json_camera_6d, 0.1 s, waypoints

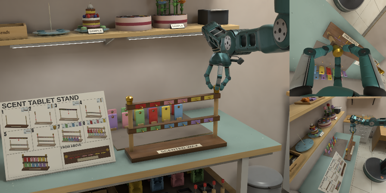R 312 -43 1579, -14 99 5, -89 -10 -44, 31, tips 0 -24 152, 21 12 153, -20 12 152. Base. Camera 667, -3 -96 -28
{"arm": {"position": [0.312, -0.043, 1.579], "rotation": [0.429, 0.104, -0.897, -0.893, -0.100, -0.439], "gripper": 0.031, "thumb": [0.000, -0.024, 0.152], "index": [0.021, 0.012, 0.153], "middle": [-0.020, 0.012, 0.152]}, "base": [0.000, 0.000, 0.000]}

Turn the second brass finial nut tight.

{"arm": {"position": [0.313, -0.043, 1.578], "rotation": [0.885, -0.032, -0.464, -0.464, 0.020, -0.886], "gripper": 0.031, "thumb": [0.000, -0.024, 0.152], "index": [0.021, 0.012, 0.153], "middle": [-0.020, 0.012, 0.152]}, "base": [0.000, 0.000, 0.001]}
